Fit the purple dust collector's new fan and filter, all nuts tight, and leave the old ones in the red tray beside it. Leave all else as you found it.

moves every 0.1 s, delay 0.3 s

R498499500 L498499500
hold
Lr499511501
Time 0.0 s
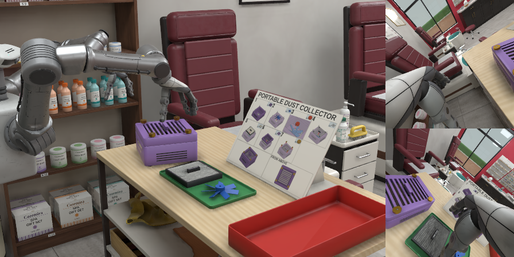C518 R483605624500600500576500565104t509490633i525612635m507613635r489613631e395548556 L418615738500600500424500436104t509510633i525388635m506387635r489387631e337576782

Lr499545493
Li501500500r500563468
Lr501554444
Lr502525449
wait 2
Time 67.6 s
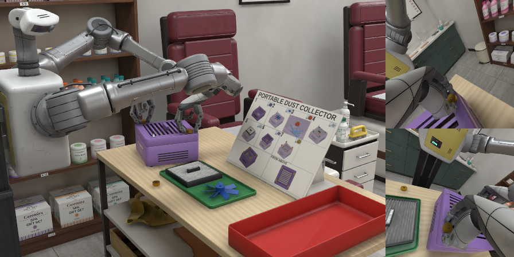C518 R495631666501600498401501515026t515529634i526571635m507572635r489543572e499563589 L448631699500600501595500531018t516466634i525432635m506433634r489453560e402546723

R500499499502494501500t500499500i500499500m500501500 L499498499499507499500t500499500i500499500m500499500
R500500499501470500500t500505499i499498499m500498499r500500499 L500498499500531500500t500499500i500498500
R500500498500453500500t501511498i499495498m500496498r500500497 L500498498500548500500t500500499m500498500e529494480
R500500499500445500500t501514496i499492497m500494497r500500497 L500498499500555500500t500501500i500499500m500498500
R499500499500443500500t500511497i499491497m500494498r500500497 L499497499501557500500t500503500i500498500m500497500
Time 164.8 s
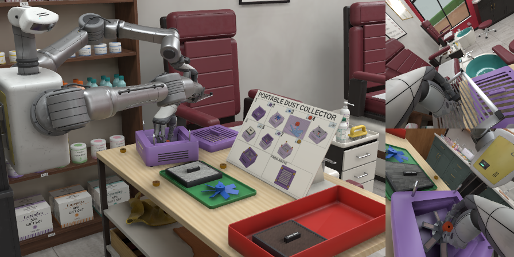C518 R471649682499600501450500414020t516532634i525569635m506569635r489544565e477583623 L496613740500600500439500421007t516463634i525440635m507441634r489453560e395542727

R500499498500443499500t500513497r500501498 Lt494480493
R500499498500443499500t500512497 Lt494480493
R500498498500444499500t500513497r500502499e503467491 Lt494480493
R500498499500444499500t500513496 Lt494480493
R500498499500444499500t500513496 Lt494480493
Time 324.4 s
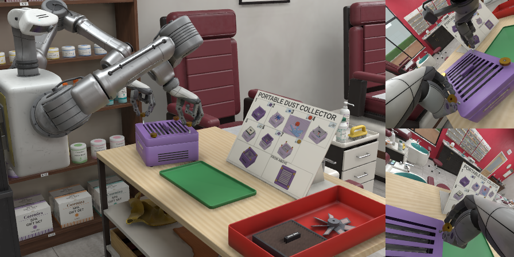C518 R495624665500600500600500497018t516533634i526566635m507567636r489547560e489536590 L448624699500600500402500481017t516467635i526433635m506433635r489454560e358528731

R500503499t499510497 L500503497t498490497
R500503499t499510497 L499503498t498490497
R499503499t499510497 L499503499t498490497
R499504499t499509498m499493497 L499504499t498490497
R499504498t499509498 L500504498t498490497
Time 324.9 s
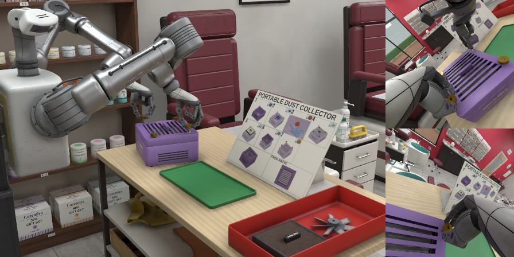C518 R495626666500600500600500497018t516532634i526566635m507567636r489547560e489538591 L448626698500600500402500481017t516467634i526433635m506433635r489454560e360529731

R500504498t499509498 L500504498t498490497
R500504499t499510498 L500504498t498490497
R499504499t499510498 L499503499t498490497
R499502499t499510498 L499502499t498490497
Rt499510497 Lt498490498
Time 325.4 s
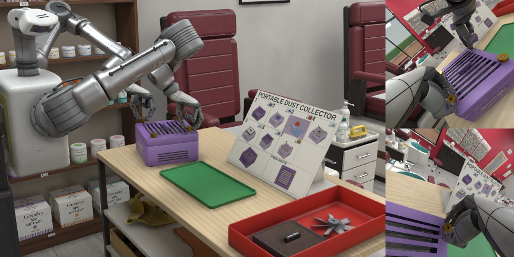C518 R495629666500600500600500497018t516532634i526566635m506567635r489547560e489539592 L448629698500600500402500481017t516467634i526433635m506433635r489454560e361530732

Rt499511497 Lt498490498
Rt499509497 Lt498490498
Rt499509497 Lt498489497i499505499m500507498
R500499498501504500500t499509497 L500500498500496500500t499494499i500503500m500503499
R500499498501512500500t499509498 L500500499500489500500t500500499i500500499m500501500
R500499498500525500500t498509498 L500500499500475500500t500501500i500499500m500499500e522496494
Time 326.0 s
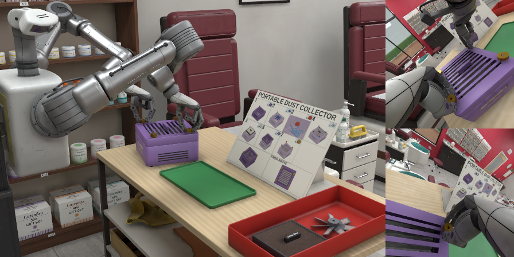C518 R495630666500600500600500497018t516533634i526566635m506567636r489547560e489540592 L448630698500600500402500481017t516466634i526433635m506433635r489454560e361531732

R500499499500542500500t498509498e487512531 L500500499500458500500
R500500499500553500500t499510497 L500499499501447500500t500501500i499499500m500498500
R500499498500556500500t499512497i499496499 L501499498501444501500t500501500e559495476
R499500498499556500500t499513496m500492497e491527527 L501499498501443501500t499504500i500495500m500495500r500500501
R499500498499556500500t499514496i499495499e488520525 L500498498501443501500i500495500r500502505
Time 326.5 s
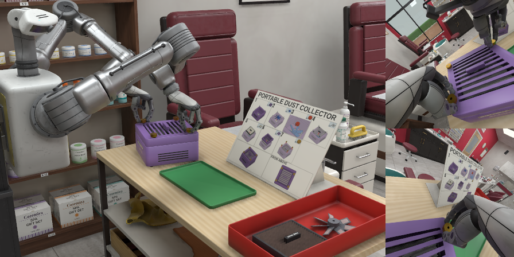C518 R495630666500600501588501452018t516532634i526566635m506567636r489547560e487542599 L448630699500600499420499439021t515469635i526432636m506432636r489454560e369529729

R499499499500556500500t499514496e491519520 L499498498501443501500r500501506
R499499499501556500500t499514496 L499499498501443501500t500501500r500501506
R499500498501556500500t499513496m500491496 L500500498501443501500r500501506
R500500498500556501500t498513496 L500500498500443501500r500501505e524519495
R499499499500556501500t498513496 L499500498500443501500
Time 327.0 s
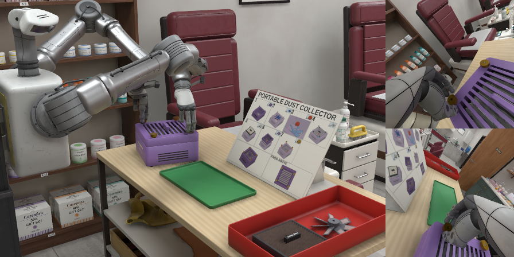C518 R495630666501600500502500400018t516533634i526567635m507567636r489547560e482553612 L448630699501600499513499401030t515473635i526426635m506427636r489455565e395529718

R499499499501557500500t498513496e522515476 L499499499500443500500
R499500498501557500500t498513496 L499500500499443500500
R499499498501556500500t498513496 L499500500499443500500e497519513
R500499499501556501500t498514496 L500500500499443500500t501495500i500504500m501504500
R500499499502557501500t498514496 L500499499499443500500t501493500i500505500m501506500
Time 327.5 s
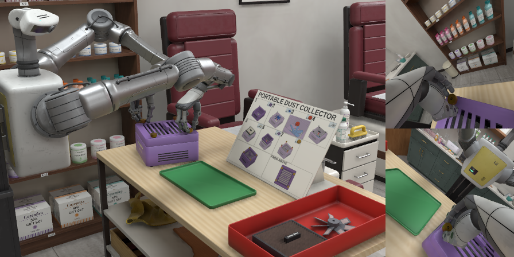C518 R495630666501600500415501448018t516533634i526566635m507567635r489547560e490564606 L448630698501600501592500461030t515473635i526426635m506426636r489456571e405538716

R499499499502553500500t498514496 L499499500499447499500i500505500
R499499499502545500500t498513496 L499499501499455499500t501494500i500505500m500506500e478506517
R499499499502527500500t499507498i500498499m499496498 L498500501499473500500t500496499i500501500m500502499
R500499499502503500500t500501500i500501500m500500501 L499500500499496500500t501490497i499503499m499503498r500500499
R500499499501478500500t500499500m500501500 L499500500499520499500t502484495i499504498m499505497r500500497
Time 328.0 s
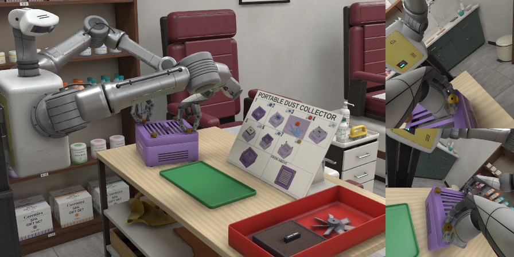C518 R495630666501600499410501544018t516533634i526566635m507567635r489547560e501560580 L448630698500600501582499557021t515468635i526431635m507432636r489456571e398545725

R500499499500458500500i500501500 L499499500500541499500t502483495i499505498m499506497
R499500499500447500500t500499500m500501499 L499499499500553500500t501484495i499506498m500506498r500500497e527494479
R498500499500443499500t500499500i500500499 L499499499501557500500t501485496i499507498r500500497
R498499499500442499500t499496500i499503500m500505500 L498498499501557500500t501486496r500500497
R498498499499442498500t500497500i499504500 L498498499501557500500t501486496r500500497e511486484
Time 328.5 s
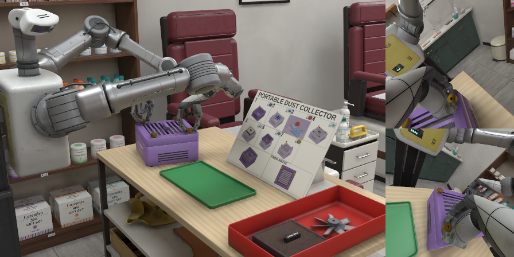C518 R495630666500600501402500519021t515531634i526569636m507569636r489547560e501562581 L448630699501600500594499534018t516467634i525432635m506434635r489456568e398545725

R498499500498442498500r500499501 L499499500501557500500t501485496r500499497
R498499499498442498500i500502500r500498505 L499499500501556500500t501485496r500499497
R498499499499442498500r500497507 L500498500501556500500t500485496r500499497e491484496
R499499499499443498500r500497507e480476516 L500498499501556500500t500485495r500499498
R499499499499442498500r500499506 L500499499501556500500t500485495r500499498
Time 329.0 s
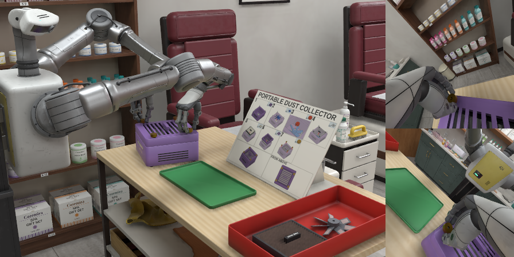C518 R495630666499600501434500425029t515528634i525573635m507574635r489546561e490565606 L448630698501600499575499434017t516467634i525432635m506434635r489455563e404537716

R499498499499442499500 L500499500501555500500t500485496r500499499
R500498499499442499500 L500498500500556499500t500485496e462492517
R500498499500443499500r500500501 L500498499500556499500t500485496
R500498499500442499500t500503500i500497500m500496500r500500501 L500499499500556499500t500484495
R500498499500442499500t501504500i500495500m500495500 L500499498500556500500t500485495e446507523
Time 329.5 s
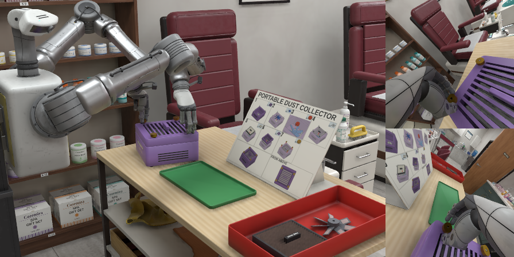C518 R495630666499600501532501405029t515528634i525573635m507574635r489544570e482552611 L448630699500600500482500402017t516467634i525433635m506434635r489454560e394530719

R500498498500447499500t501504500i500495500m500495500 L500498498500552500500t500485495
R500498498500455499500t501504500i500495500m500494500e509484473 L500498498499544499500t500485496
R500499498500472499500t500499500i500498500m500499500 L500498498499527499500t500493498i500504499m500503499
R500498498501496500500t500504499i500498499m500498499r500500499 L500498498499503499500t500500501i500501500m500501500
R500499498501521500500t501510497i499496498m499496497r500500497 L500499498499478500500t500501500i500499500m500499500
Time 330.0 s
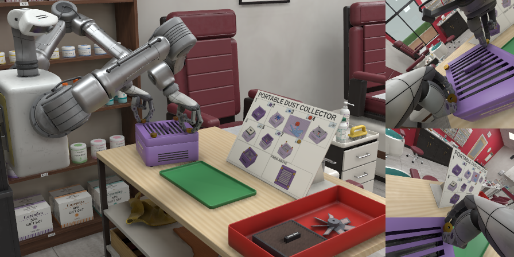C518 R495630666500600500597500476022t515531634i525569636m507569636r489544571e484538599 L448630699499600501407499463017t516467634i525432635m506434635r489454560e368530730

R500499498500542500500t501512497i499495498m499495497 L500499498500458500500e539493488
R500499499500553500500t501510498i499497499m500497499r500500497 L500499498500446500500t500500499i500498500m500500499
R500499499500557500500t500510497i499495499m500497499r500500497 L501499499501442500500m500500499e560494476
R500499499500557500500t500512497r500500497 L500500499501442501500t499505500i500495500m500496500
R500499498500557500500t500512496i499494498m500496498r500500497 L500499498501442501500m500494500r500502505e553503476
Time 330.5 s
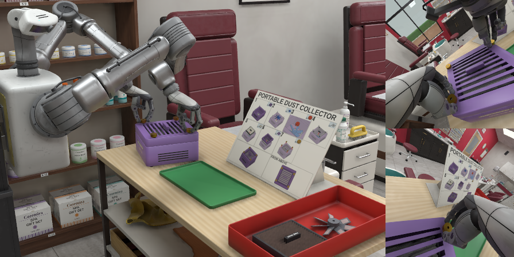C518 R495630666500600500588500453018t516533634i525568635m506567634r489544569e484538600 L448630699500600499420500441021t515469634i525431635m506431636r489454560e369530730

R500499499500557500500t501513496i499492498m500494498r500501497 L499499498501442501500i500497500r500501506
R500499498500557500500t500513496r500501497 L499499498502442501500t500501500r500501506
R500499498500557500500t500513497r500501497 L499499498501442501500t500499500r500501506e531517489
R500499498500557501500t500513497 L499499498500443501500r500501505
R500499498500557501500t500513497r500501498e516522487 L499499499500443501500
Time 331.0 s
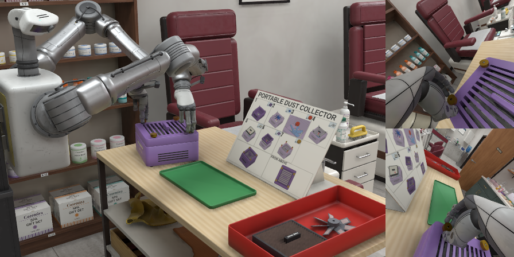C518 R495630666500600500503500400018t516534634i526568635m507567635r489544564e482553612 L448630699501600499512499401031t515473634i525426635m506426635r489455565e395530719

R499499498501557501500t500513496 L499500499500443502500
R499499498501557500500t500513496m500495499r500501499 L499499499500442501500e506520507
R500499498501557501500t500513496 L499499499500442501500
R500499498501557501500t500513496 L498499499500443501500t501496500i500503500m500503500
R499499498501557501500t500513496 L498499499500443501500t501494500i500504500m500504500e484514518
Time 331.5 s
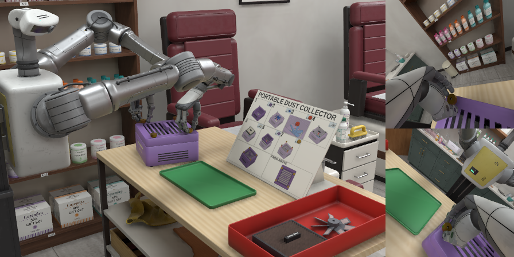C518 R495630666501600500415501447017t516533634i526567635m507566635r489546561e490564605 L448630698501600499592499461030t515472634i526426635m506426635r489456571e404539717

R499499498501553501500t500513496 L498499500499447500500i500504500m500504500
R499499498502546501500t500513496 L498499499499454500500t501495500i500504500m500504500
R499499499502528501500t500507498i499496499m500498499 L498499499499472501500t500500499i500499500m500504500
R499498499501504501500t500501500i500501500m500501500 L498499499499496501500i500499500m500504500
R500499499500479501500t500500499 L499500499500521500500t501495499i500502500m500500499
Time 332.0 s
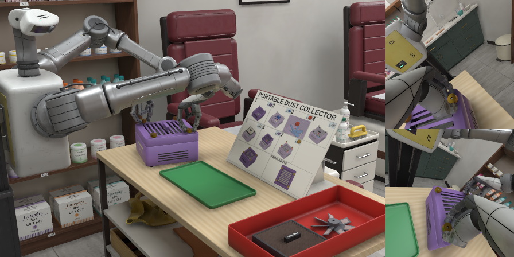C518 R495630666501600499410501543018t516533634i526567635m507566635r489546560e502561580 L448630699501600501583499556021t516468635i526430635m506430635r489456571e398545725

R500499499500459500500t500499500i500501500m500501500 L499499499500541500500t501489498i499505499m500501499r500500498e526496483
R499500499500447500500i500501500m500501500 L499499499500552501500t501487497i499506498m500502498r500500497
R498500498500443500500m500501500 L498499499501556501500t501488497i499506498m500505498r500500497
R498499498499443499500t499496500i500504500m500505500r500500501 L498498499501557500500t501487496i499507498m500506498r500500497e517488481
R498498499499443498500m500506500r500498505 L498498499501557500500t501487496r500500497
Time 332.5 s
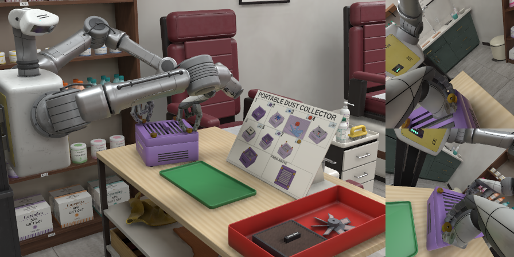C518 R495630666500600501402500519021t515532634i526570636m507568635r489546560e502563581 L448630699501600499594499534018t516466634i526431635m506432635r489456570e398545725

R497498500499443498500r500497507e470496545 L498498499501557500500t501487496r500500497
R498499500498443498500t500499500m500502500r500498507 L499498500501556500500t501486496r500499497
R498499500498442498500r500499506 L499498500501556500500t501486496r500499497e492483495
R498499499499443498500m500499500r500500504 L499498500501556500500t501486496r500499497
R499498499499443498500 L499498500501556500500t500486496r500499497
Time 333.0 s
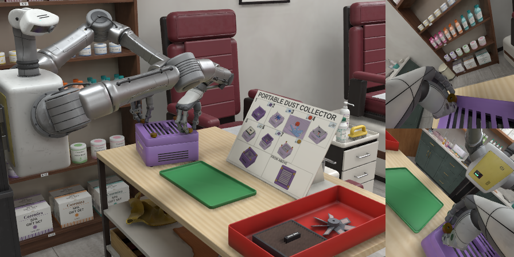C518 R495630666499600502434501425031t515528634i526574636m507575636r489543566e490565605 L448630698501600499575499434017t516466634i526432635m506433634r489456565e404538717

R500498499499443499500e489470500 L500498500501556499500t500486496
R500499499499443499500 L500498500501556499500t500486496r500499499e463492516
R500499499500443499500 L500498499500556499500t500485496
R500498499500443499500t500503500i500495500m500496500 L500498499500555500500t500485496m500504499e449502523
R500498499500443499500t501504501i500493500m500494500 L500499499500555499500t500486496
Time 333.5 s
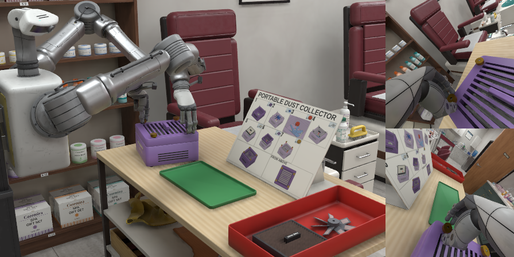C518 R495630666499600501533501406030t515527634i526574636m507574636r489543571e482552611 L448631698500600500481500402017t516466634i525432635m506433634r489454561e393530720

R500499498500447499500t501504500 L500498499500552499500t500486495m500504498e449508519
R500499498501455499500t501505500i500495500m500494500 L500498499499545499500t500486496
R500499498501469500500t501505500i500498500m500499500 L501498499499531499500t500487496
R499499498501486500500t500505499i499496499m500497499 L501498499499514499500t500487496
Rt501511497i499495498m500495497r500500497 Lt500486496
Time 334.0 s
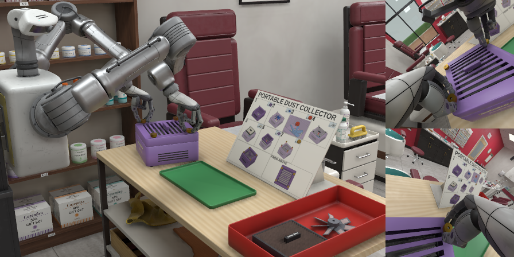C518 R495631666500600499597500477021t515531634i526568636m507569636r489543571e484538599 L447630699499600501407500463017t516465634i526432635m506433635r489454561e368531731

R500499498500500500500t501510497 Lt500486496
Rt500509497i499495498r500500497 Lt499486496
Rt500509498r500500497 Lt499486496
R500499498500504500500t500509498r500500497 L501498498499495500500t500493498i500503499m500502499
R500499498500512500500t500509498r500500497 L501498498499488500500t500499500i500501500m500501500
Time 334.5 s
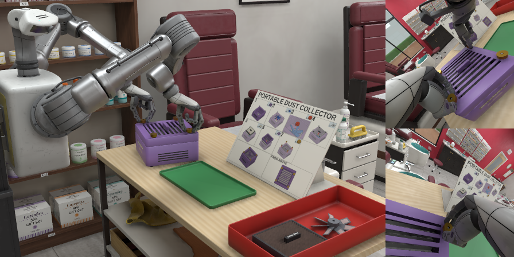C518 R495631666500600500600500497018t516533634i526566636m507568635r489543568e486536593 L448631699500600501402500483017t516466634i525432635m506433634r489454561e361533733

R500499498500525500500t500509497r500501497 L501498498500474500500t500501500i500499500m500499500
R500499498500542500500t500509497r500501497 L500498498500457500500e541492487
R500499498500553500500t500510497r500501497 L501499498500446500500t500500499i500498500m500499500
R500499498500556500500t500512497i499495499m499494498 L501499499501442500500t500501500m500499500e560494476
R500499498500556500500t501513496i499494498m499493497r500501498 L500499499501441501500t500503500i500496500m500496500
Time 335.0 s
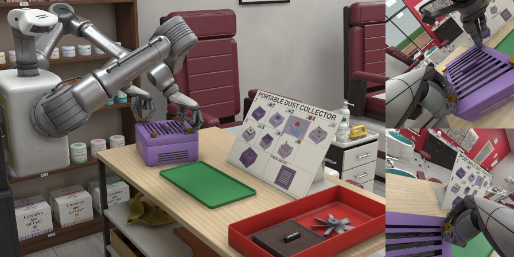C518 R495631666500600500596500471018t516533634i526566635m507568635r489544564e485537597 L448630699500600499409500458020t516468634i526431635m506432635r489454561e364532732

R500499498500556500500t501514496e497531520 L500498498501442501500i500498500
R499499498500556500500t501514496r500502499 L500499498501442501500m500498500
R499498499500555500500t501514496 L499500498501442501500t500502500i500499500m500499500r500502504e540512483
R499499499500556500500t500514496 L499500498501442501500t500501500r500501506
R499499498501556500500t500513496 L499499498501442501500m501499501r500501506
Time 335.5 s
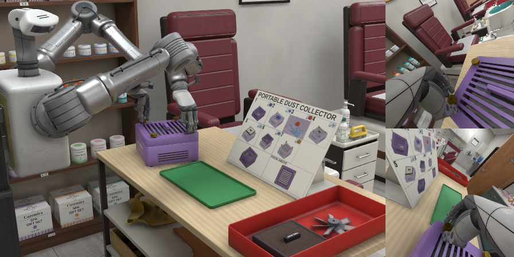C518 R495631666500600500523500403017t516533634i526565635m506567635r489545561e482551611 L448630699501600499491499400027t515471634i526427635m506428635r489454561e390530721

R499499498501556500500t500513496i498493498 L499499498500442501500m501499501r500501506
R499499498501556500500t500513496 L498499499500442501500r500501505e511521504
R499498498501556501500t500513496 L498500499500442501500
R499499498501556501500t500512496e525501458 L499499499500442500500
R499499499501557501500t500513496 L499500500499442500500t501496500i500503500m500504500
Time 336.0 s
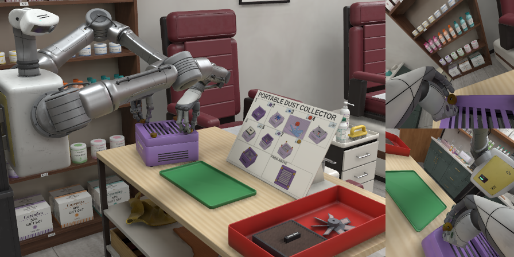C518 R495631666501600500427500431017t516534634i526566635m506567635r489547560e488564608 L448630698501600500582499442029t515472634i526427635m507427636r489456569e404537717

R499498499501557500500t500513496 L498500500499443500500t501494500i500504500m500506500e484515518
R499498499502552500500t500513496 L498500500499447500500i500505500
R499498499502545500500t499513496m501495498 L498499500499454500500t501495500i500505500m500505500
R499498499502527500500t500506498i499497499m500497499 L498499500499471501500t500500499i500505500
R499498499502503500500t500501500i500501500m499500500 L498499500499495501500t500496499i500501500m500502499
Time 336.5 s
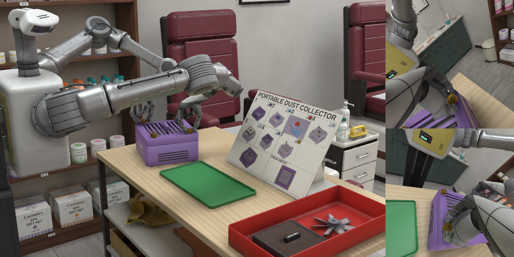C518 R495631666500600498404501528017t516534634i526566635m506567635r489547560e500563585 L448630698501600501591499541022t515468634i526430635m507431636r489456571e400545724

R500498499501479500500t500499500m499500500 L499499500500520500500t501490497i499502499m500503498r500500498
R500498499501458500500i500501500m500501500 L499499499500541500500t502484496i499504498m500505497r500500497e526496483
R499498500500446499500t500499500 L499499499500553500500t501484496i499506498m499506498r500500497
R498499499500443499500t500499500i500500499m501501500 L499499499501556501500t501485496m499507497r500500497
R498500499499443499500t499496500i500503500m500504500 L498499499501556501500t501486496i499507498r500500497e518488481
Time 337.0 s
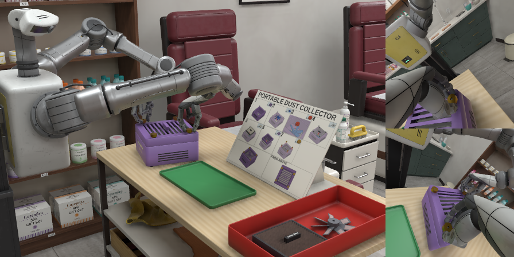C518 R495630666500600500408500538020t516532634i526568636m505569635r489547560e503561576 L448630699501600500586499551018t516467634i526432635m507433635r489456570e395547728

R498500499499443499500t500497500i500503499m500505499 L498499499501556500500t501487496r500500497
R498499500499442498500i500503500 L499498499501557500500t501486496r500499497
R497499500499442498500t500499500i500502500m500501500r500498504e472489536 L499498499501557500500t501486496r500499497e498484492
R498499499499442498500m501500501r500497507 L499499500501556500500t501486496r500499497
R499499499499442498500r500497507 L500498499501556500500t501486496m501506498r500499497
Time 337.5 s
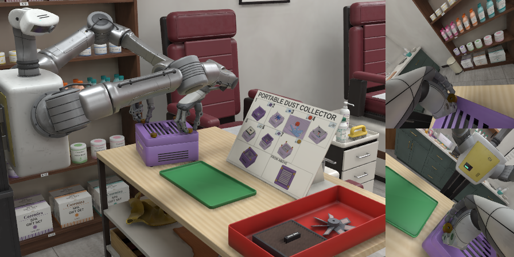C518 R495630666499600502420500440027t515529634i526572635m506573635r489547560e493566602 L448631698501600499588499452017t516466634i526432635m506434635r489456565e404541718

R499499499499443498500t500499500r500499506 L500498499501556500500t501486496e478486506
R499499499499443498500r500500504 L500499500501556500500t500486496r500499498
R500499499500442498500r500500503 L500498499500555499500t500486496
R501499499500442499500e498469486 L500499499500555499500t500486496i499506498e455497521
R501499499500442499500t500503500i500496500m500496500r500500501 L500499499500556499500t500486496
